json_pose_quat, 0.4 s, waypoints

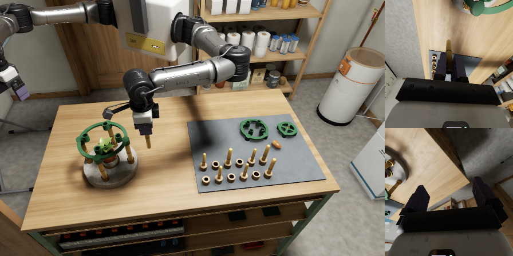R 619 -234 281, 0 0 -100, 0 -100 0, 94. L 572 292 276, 0 0 -100, -86 -52 0, 14. Base. Camera 1030 642 882, -63 -26 -73, -40 92 2
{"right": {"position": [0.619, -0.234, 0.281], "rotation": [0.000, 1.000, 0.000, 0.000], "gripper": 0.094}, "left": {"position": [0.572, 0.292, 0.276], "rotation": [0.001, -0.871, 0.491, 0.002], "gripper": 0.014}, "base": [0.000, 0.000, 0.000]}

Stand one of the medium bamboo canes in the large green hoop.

{"left": {"position": [0.613, 0.134, 0.319], "rotation": [0.001, -0.871, 0.491, 0.001], "gripper": 0.000}}
